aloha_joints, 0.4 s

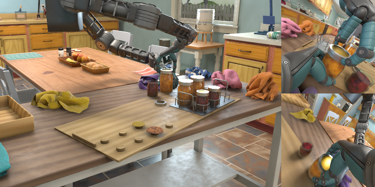R joints 76 32 -94 70 117 -87 -110, 509 -151 136, 0 -1 -100, -82 57 -1, 62, tips 14 7 124, 24 84 125, 6 85 125, -10 44 56. L joints 35 8 -56 61 96 -37 -6, 512 -147 54, -41 -72 -55, -86 50 -1, 67, tips 15 -7 124, 20 -88 126, 4 -89 125, -12 -86 122. Torso joints 465. Base. Camera -42 -1648 496, 25 92 -30, 97 -26 1
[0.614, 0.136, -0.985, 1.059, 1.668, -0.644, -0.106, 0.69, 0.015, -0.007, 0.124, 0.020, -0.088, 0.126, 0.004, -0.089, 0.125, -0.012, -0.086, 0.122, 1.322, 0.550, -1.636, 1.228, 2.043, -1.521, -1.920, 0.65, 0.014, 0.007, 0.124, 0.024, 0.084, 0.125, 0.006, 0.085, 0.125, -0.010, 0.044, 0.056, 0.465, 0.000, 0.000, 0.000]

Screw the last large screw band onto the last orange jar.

[0.613, 0.142, -0.989, 1.069, 1.664, -0.642, -0.095, 0.53, 0.016, -0.042, 0.118, 0.020, -0.069, 0.124, 0.004, -0.077, 0.124, -0.012, -0.080, 0.122, 1.300, 0.844, -1.658, 1.605, 1.969, -0.924, -1.115, 0.49, 0.016, 0.028, 0.122, 0.023, 0.076, 0.125, 0.006, 0.077, 0.124, -0.010, 0.044, 0.056, 0.464, 0.000, 0.000, 0.000]
